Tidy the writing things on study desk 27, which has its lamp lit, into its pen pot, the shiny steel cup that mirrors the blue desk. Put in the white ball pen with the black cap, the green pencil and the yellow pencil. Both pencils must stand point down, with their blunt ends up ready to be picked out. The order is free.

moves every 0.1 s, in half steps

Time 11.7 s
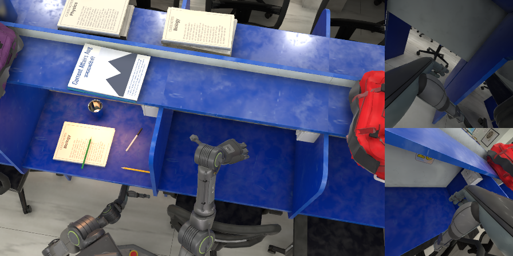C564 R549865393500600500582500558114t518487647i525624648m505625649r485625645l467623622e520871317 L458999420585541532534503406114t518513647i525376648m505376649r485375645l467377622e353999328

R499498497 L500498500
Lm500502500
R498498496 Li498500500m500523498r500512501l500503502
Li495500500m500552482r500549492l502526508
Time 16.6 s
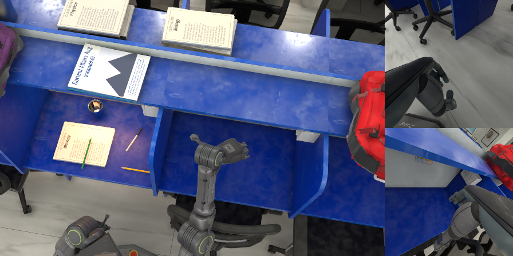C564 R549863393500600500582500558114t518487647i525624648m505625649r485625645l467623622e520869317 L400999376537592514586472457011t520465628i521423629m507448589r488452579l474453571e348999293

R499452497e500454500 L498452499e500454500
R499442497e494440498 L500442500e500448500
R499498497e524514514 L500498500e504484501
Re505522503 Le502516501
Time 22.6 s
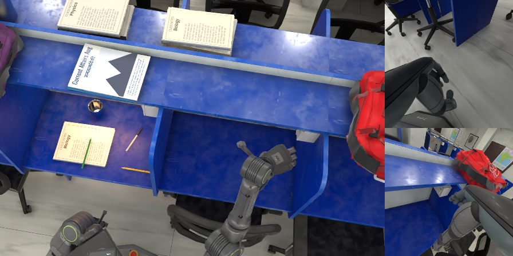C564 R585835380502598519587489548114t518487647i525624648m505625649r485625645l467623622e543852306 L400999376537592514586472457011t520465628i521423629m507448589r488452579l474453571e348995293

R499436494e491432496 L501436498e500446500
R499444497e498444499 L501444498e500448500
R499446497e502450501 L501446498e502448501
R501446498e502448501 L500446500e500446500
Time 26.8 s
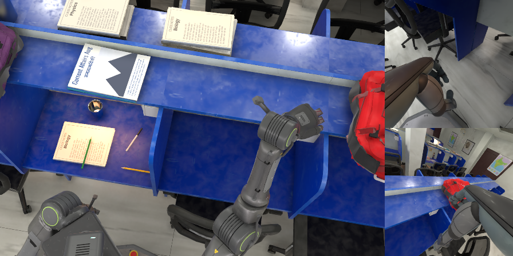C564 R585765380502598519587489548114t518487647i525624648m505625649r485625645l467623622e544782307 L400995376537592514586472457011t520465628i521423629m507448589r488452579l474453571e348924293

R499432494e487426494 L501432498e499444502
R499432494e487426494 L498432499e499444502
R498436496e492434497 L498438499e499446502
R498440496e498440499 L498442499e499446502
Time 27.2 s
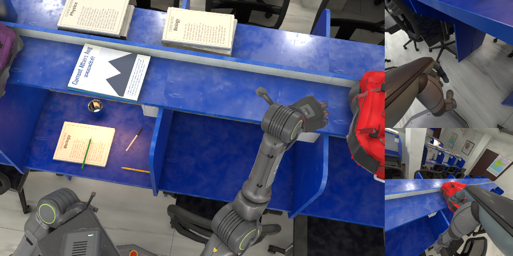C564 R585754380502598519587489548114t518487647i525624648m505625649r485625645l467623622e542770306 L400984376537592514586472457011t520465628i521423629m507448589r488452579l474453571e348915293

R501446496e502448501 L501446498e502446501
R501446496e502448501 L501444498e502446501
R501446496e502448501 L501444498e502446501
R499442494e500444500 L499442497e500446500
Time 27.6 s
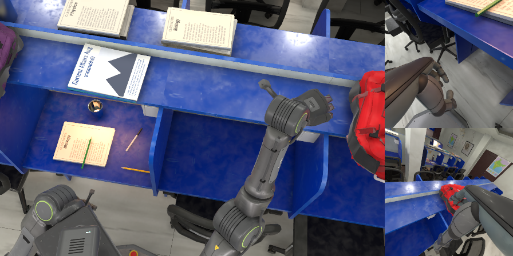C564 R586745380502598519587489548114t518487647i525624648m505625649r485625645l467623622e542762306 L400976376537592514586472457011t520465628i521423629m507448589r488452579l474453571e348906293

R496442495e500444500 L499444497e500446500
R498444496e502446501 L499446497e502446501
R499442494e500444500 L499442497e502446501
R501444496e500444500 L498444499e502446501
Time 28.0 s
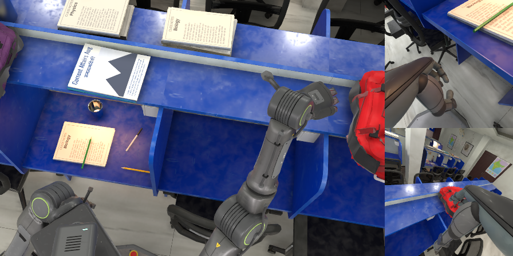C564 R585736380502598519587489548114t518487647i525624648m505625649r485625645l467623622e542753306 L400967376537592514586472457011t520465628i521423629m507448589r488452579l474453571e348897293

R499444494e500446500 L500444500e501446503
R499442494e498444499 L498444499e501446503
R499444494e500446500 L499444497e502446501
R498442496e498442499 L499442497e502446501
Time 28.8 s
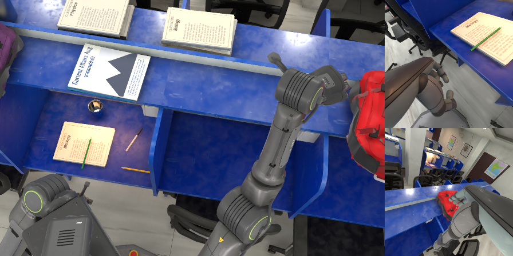C564 R585719380502598519587489548114t518487647i525624648m505625649r485625645l467623622e542735306 L400949376537592514586472457011t520465628i521423629m507448589r488452579l474453571e348880293

R499444497e500444500 L499444497e502446501
R498444496e500444500 L499444497e502446501
R496442495e498442499 L499442497e501446503
R499444494e500446500 L498444499e501448503
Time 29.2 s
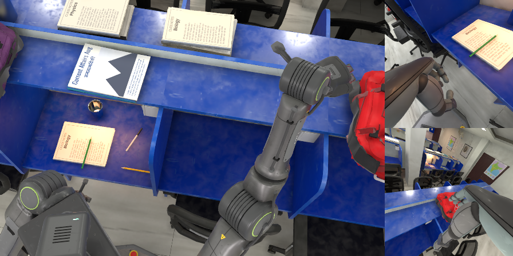C564 R585710380502598519587489548114t518487647i525624648m505625649r485625645l467623622e542726306 L400940376537592514586472457011t520465628i521423629m507448589r488452579l474453571e348871293

R499446494e500446500 L500444500e501448503
R499448494e504450501 L501448498e502448501
R499454494e509460504 L501454498e504448501
R499462494e513470506 L499462497e504454501
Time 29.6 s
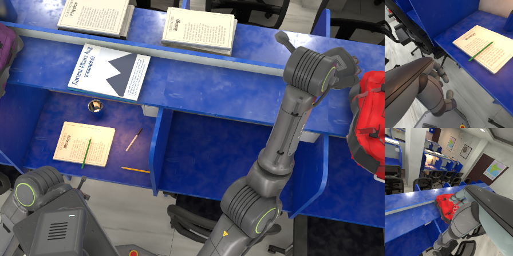C564 R585702380502598519587489548114t518487647i525624648m505625649r485625645l467623622e543718306 L400932376537592514586472457011t520465628i521423629m507448589r488452579l474453571e348862293

R499472494e509478504 L499472497e503466502
hold
hold
hold
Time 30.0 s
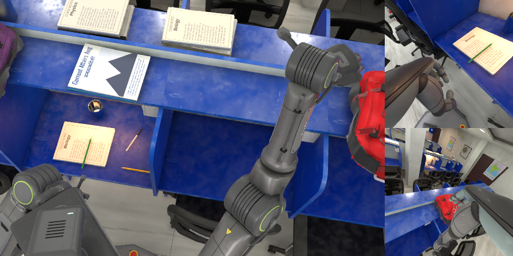C564 R585700380502598519587489548114t518487647i525624648m505625649r485625645l467623622e544716307 L400930376537592514586472457011t520465628i521423629m507448589r488452579l474453571e348858293

hold
R499496494 L506496509503500502500
L517498521504500505500
L529498536507502507500
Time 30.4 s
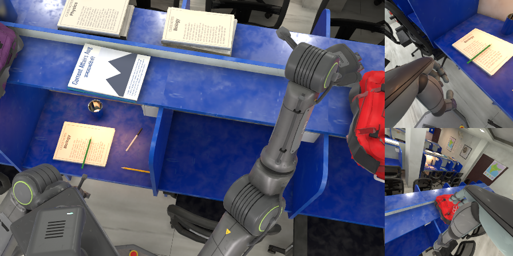C564 R585699380502598519587489548114t518487647i525624648m505625649r485625645l467623622e544716307 L402930378536592515586474457011t520465628i521423629m507448589r488452579l474453571e349859294

L538498547509502508500
L541498554509502511500
L543498558511502512500
L543498558511502512500
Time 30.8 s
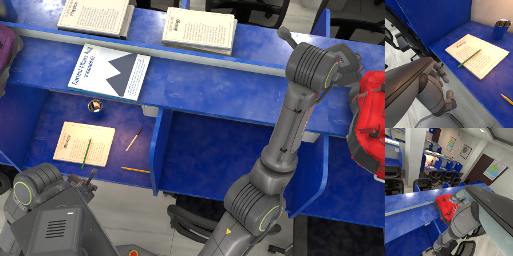C564 R585699380502598519587489548114t518487647i525624648m505625649r485625645l467623622e544716307 L408930387530593520587481454011t520465628i521423629m507448589r488452579l474453571e355866301

L543498555512502511500
L544500553511502509500
L544502553511502509500
L546504554511502509500
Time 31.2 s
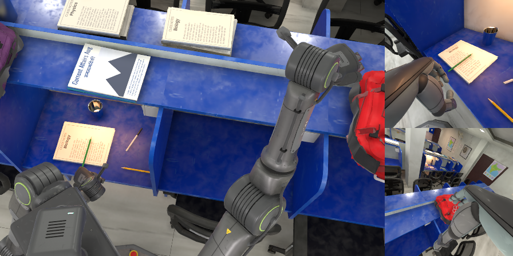C564 R585699380502598520587489548114t518487647i525624648m505625649r485625645l467623622e544716307 L415930397526593525587489452011t520465628i521423629m507448589r488452579l474453571e363873308

L546506554509500511500
L547508553508500510500
L548508554509500508500
L548510554507502507500
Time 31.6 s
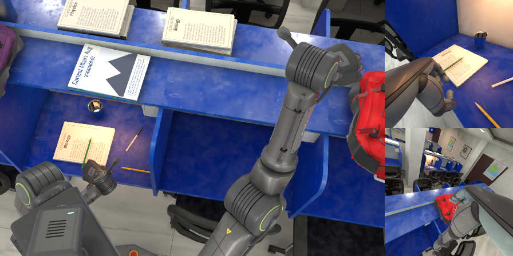C564 R585699380502598519587489548114t518487647i525624648m505625649r485625645l467623622e544716307 L422932406521593529588495452011t520465628i521423629m507448589r488452579l474453571e371878317

L548512554507502507500
L547512553507502507500
L547514553
L547514553507500504500
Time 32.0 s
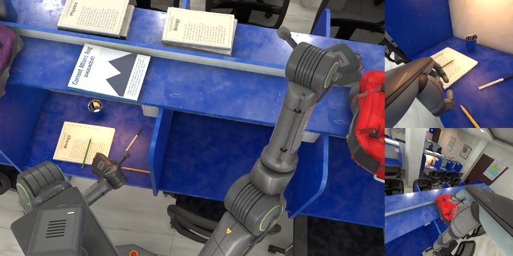C564 R585699380502598520587489548114t518487647i525624648m505625649r485625645l467623622e544716307 L430935415518593532587500451011t520465628i521423629m507448589r488452579l474453571e379882326

L548514554505500503500
L548516554504500505500
L548516554
L548516551503500502500
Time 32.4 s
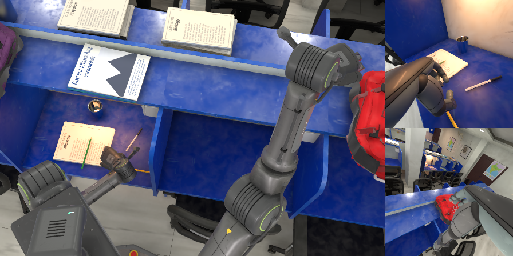C564 R585699380502598520587489548114t518487647i525624648m505625649r485625645l467623622e544716307 L438938425516593534587503451011t520465628i521423629m507448589r488452579l474453571e386885336

L548516551503502502500
L546516550
L543516550
L538514544502500501500
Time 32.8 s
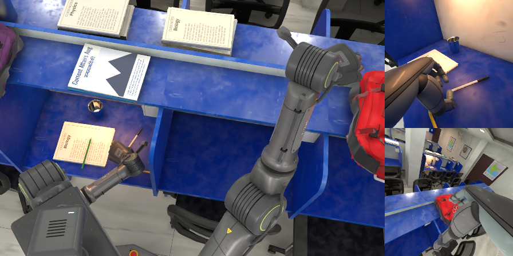C564 R585699380502598520587489548114t518487647i525624648m505625649r485625645l467623622e544716307 L445941433515593535587505450011t520465628i521423629m507448589r488452579l474453571e393886346

L532512535
L522506522
hold
hold
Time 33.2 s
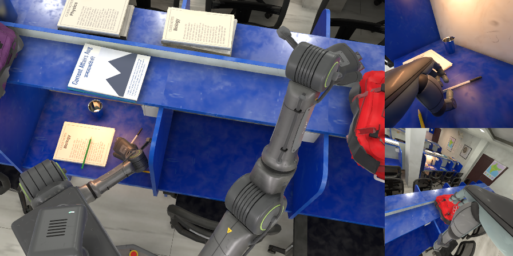C564 R585699381502598519587489548114t518487647i525624648m505625649r485625645l467623622e544716307 L449942437514593535587505450011t520465628i521423629m507448589r488452579l474453571e398886351

hold
hold
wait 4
L498496496
hold
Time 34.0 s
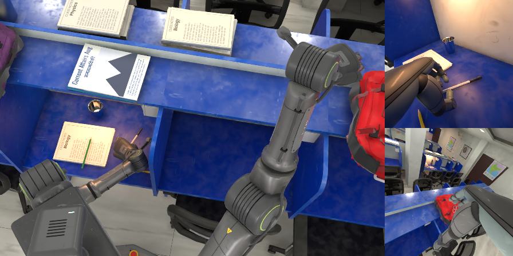C564 R585699380502598519587489548114t518487647i525624648m505625649r485625645l467623622e544716307 L449942437515593535587505450011t520465628i521423629m507448589r488452579l474453571e398886351

hold
L499498497
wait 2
L486496503
L473494508
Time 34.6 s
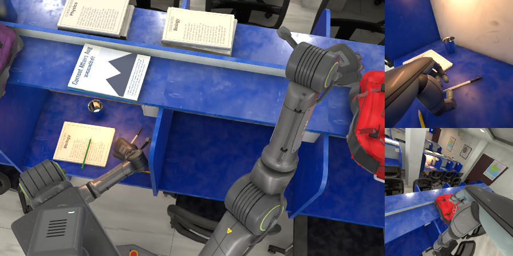C564 R586699380502598519587489548114t518487647i525624648m505625649r485625645l467623622e544716307 L448942437514593535587505450011t520465628i521423629m507448589r488452579l474453571e397886351

L456494516
L453494520
L461496520
L477500516
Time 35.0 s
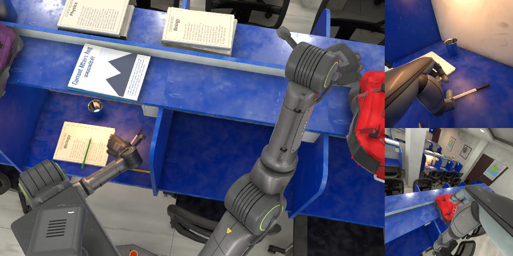C564 R585699380502598519587489548114t518487647i525624648m505625649r485625645l467623622e544716307 L441942441515593535587505450011t520465628i521423629m507448589r488452579l474453571e391884354

L502506508
L523510498
L538514487
L541514482
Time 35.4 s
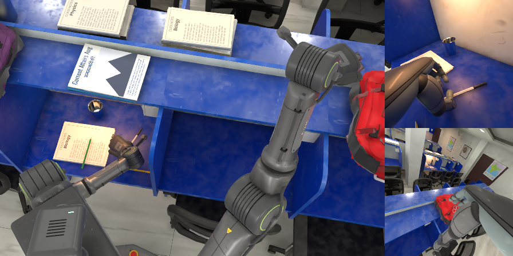C564 R586699380502598519587489548114t518487647i525624648m505625649r485625645l467623622e544716307 L444944441515593535587505450011t520465628i521423629m507448589r488452579l474453571e393885354

L530510487
hold
L505500496
hold
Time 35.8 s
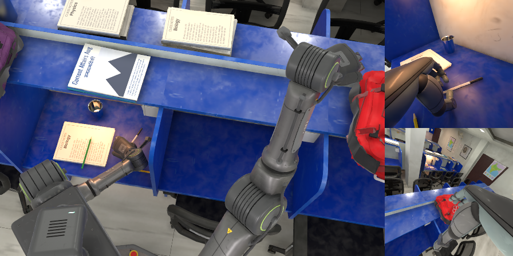C564 R585699380502598519587489548114t518487647i525624648m505625649r485625645l467623622e544716307 L447945440514593535587505450011t520465628i521423629m507448589r488452579l474453571e397885353

hold
hold
L499500497
L499504497
L499508497
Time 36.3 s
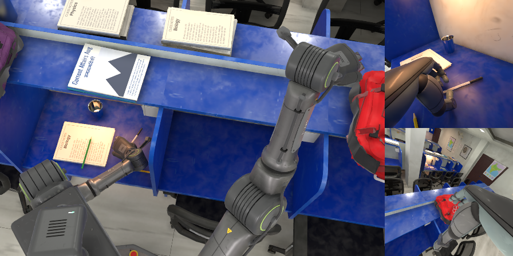C564 R585699380502598519587489548114t518487647i525624648m505625649r485625645l467623622e544716307 L447945440514593535587505450011t520465628i521423629m507448589r488452579l474453571e397885353

L499512497
L499512497
L499512497
L499512497
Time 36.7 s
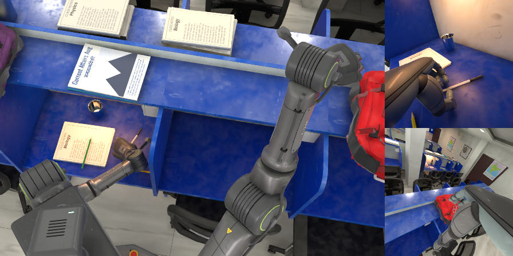C564 R585699380502598519587489548114t518487647i525624648m505625649r485625645l467623622e544716307 L447948440515592535587505450011t520465628i521423629m507448589r488452579l474453571e397885353

L499512497
L499512497
L499512497
L499512497
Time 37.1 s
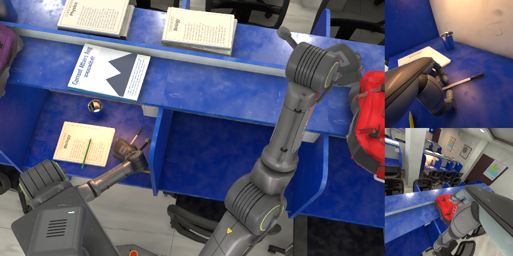C564 R585699380502598519587489548114t518487647i525624648m505625649r485625645l467623622e544716307 L447950440515593535587505450011t520465628i521423629m507448589r488452579l474453571e398885353

L499512497
L499496497t500501501
L498496499
hold
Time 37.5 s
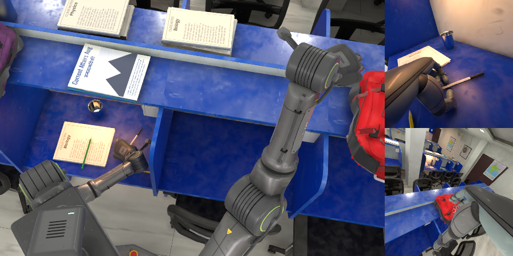C564 R585699380502598520587489548114t518487647i525624648m505625649r485625645l467623622e544716307 L447951439515592535587505450011t521464627i521423629m507448589r488452579l474453571e398885353

hold
hold
Lt500501501
Lt500499501i500502500
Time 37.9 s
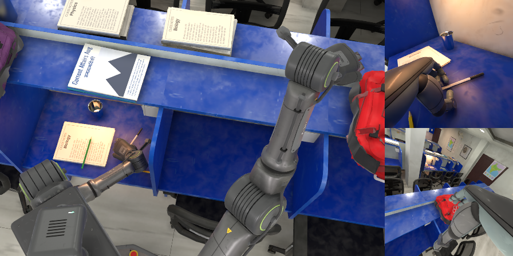C564 R585699380502598519587489548114t518487647i525624648m505625649r485625645l467623622e544716307 L447950440515593535587505450012t521465628i521423629m507448589r488452579l474453571e398885353

Lt500496500i500505500
Lt500496500
Li501505500
Lt500498500i501505500
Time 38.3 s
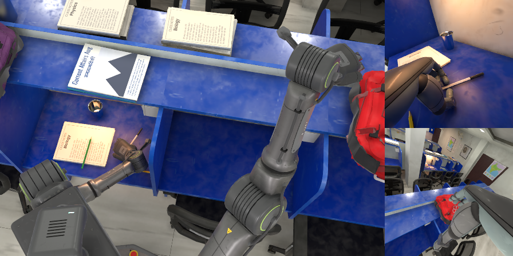C564 R585699380502598519587489548114t518487647i525624648m505625649r485625645l467623622e544716307 L447950440515593535587505450006t521461628i521428630m507449589r488452579l474453571e398885353

Li501505500
Lt499498500i500505500
Lt499497500i500505500
Lt499496500i500505500
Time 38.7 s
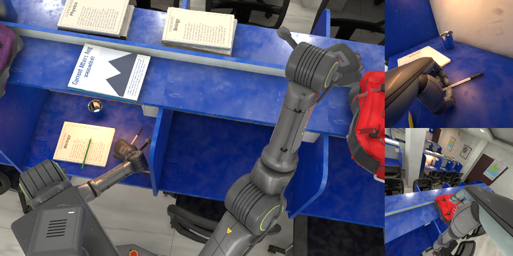C564 R585699380502598519587489548114t518487647i525624648m505625649r485625645l467623622e544716307 L447950440515593535587505450000t521459628i522434630m507449589r488452579l474453571e398885353

Lt500496500i501505500
Lt500500499i500501499
Lt501498498i501503497m500500498r500500498l501500498
Lt501495497i501505496m500500496r500500496l501500497
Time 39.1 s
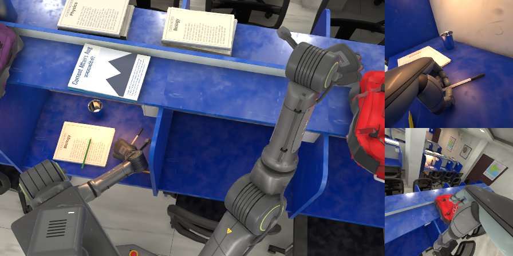C564 R585699380502598519587489548114t518487647i525624648m505625649r485625645l467623622e544716307 L447950440514593535587505450000t521458628i522435630m508449588r488452579l475453571e398885353

Lt500497499i500503499
L501498498m500500496r500500496l500500497
Lm500500496r500500497l500500497
Lm500500496r500500497
